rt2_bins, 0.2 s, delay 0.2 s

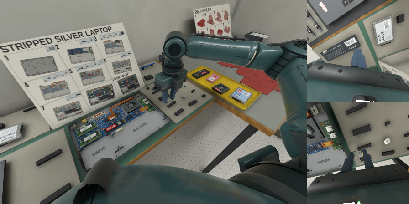R 417 -206 59, 0 0 -100, 25 -97 0, 29. L 368 369 110, -1 0 -100, 92 -38 -1, 0. Base. Head -20 46. Camera 105 -27 401, 66 -24 -72, -34 -94 0

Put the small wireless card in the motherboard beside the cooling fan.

0 127 168 128 128 128 133 213 128 128 128 128 128 128 254 128 128 128 128 128
